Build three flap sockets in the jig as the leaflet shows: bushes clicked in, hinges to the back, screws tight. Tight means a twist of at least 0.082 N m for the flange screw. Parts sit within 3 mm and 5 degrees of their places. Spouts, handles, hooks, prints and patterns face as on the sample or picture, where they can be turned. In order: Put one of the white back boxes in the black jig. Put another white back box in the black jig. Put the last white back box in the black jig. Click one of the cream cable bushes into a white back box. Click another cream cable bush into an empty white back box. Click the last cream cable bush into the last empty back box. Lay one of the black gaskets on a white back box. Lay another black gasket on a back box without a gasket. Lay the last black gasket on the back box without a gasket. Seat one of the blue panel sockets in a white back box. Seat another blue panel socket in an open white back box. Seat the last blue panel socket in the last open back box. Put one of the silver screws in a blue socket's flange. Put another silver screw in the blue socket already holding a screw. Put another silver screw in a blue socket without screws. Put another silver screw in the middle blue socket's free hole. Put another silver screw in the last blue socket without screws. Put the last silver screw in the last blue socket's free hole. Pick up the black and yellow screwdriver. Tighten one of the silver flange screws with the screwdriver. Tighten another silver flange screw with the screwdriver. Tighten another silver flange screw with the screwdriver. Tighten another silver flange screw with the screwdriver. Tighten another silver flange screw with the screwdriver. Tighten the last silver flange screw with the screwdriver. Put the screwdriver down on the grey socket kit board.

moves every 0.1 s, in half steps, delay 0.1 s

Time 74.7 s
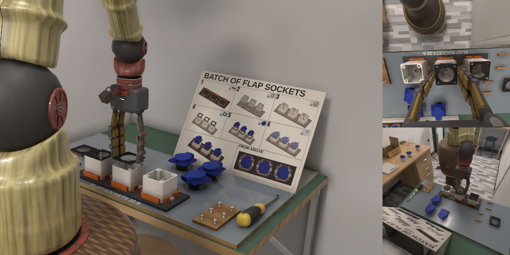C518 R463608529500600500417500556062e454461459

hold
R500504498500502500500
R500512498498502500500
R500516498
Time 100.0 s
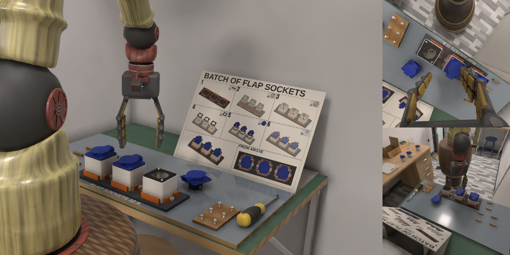C518 R472599530501600500400501495080e457457455

R524498499500460500500
R524500499500460500500
R525500501502460500500
R524504499502460500500
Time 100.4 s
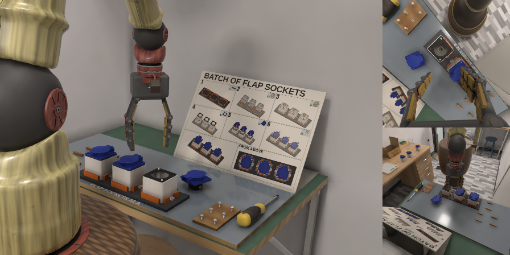C518 R477600530500600500406500467080e459458456

R524504499500460500500
R524504499500462500500
R524504499500462500500
R524506497500462500500
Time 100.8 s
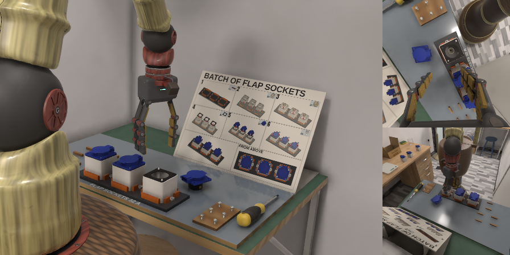C518 R482601531500600500418500442080e462459457

R524504499500460500500
R524504499502460500500
R524504499502460498500
R522506497500460498500
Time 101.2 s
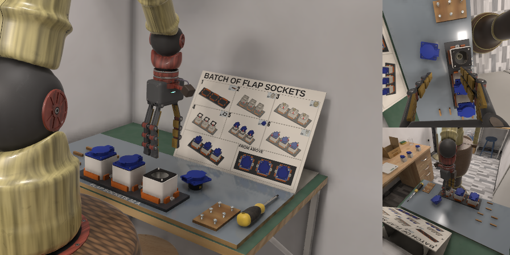C518 R487603531500600500438500422080e465461458

R522504499500460500500
R524506499500462500500
R526504499500462500500
R524504499500460500500
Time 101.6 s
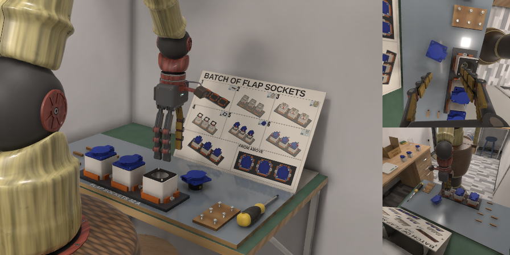C518 R491605531500600500462500408080e467462459

R522504499500460500500
R522506499502460500500
R524506499502462500500
R524504497500462500500
